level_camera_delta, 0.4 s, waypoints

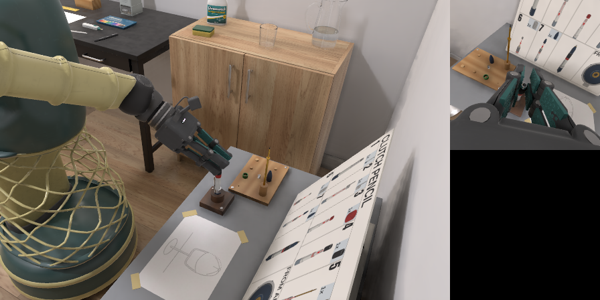R 7 508 605, 79 58 -21, -26 0 -97, 13. Base. Camera 642, 3 62 79, 100 -4 0

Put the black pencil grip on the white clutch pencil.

R500496500500500500487 B500500500
